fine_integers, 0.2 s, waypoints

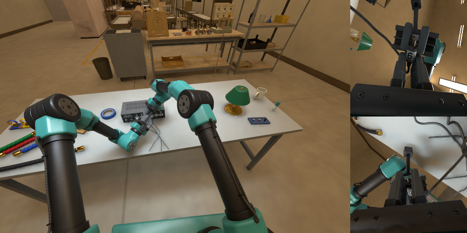R 697 128 927, -36 71 -61, 5 -64 -77, 14. L 655 118 934, 76 -57 30, 6 52 85, 12. Camera 52 -7 1506, 72 -6 -69, -9 -100 0
69732,12829,92721,-22437,-2495,3912,1407,65475,11824,93364,9778,8255,3909,1245

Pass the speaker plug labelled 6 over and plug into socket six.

69723,12816,92711,-22434,-2505,3903,2751,65487,11833,93371,9760,8263,3922,47
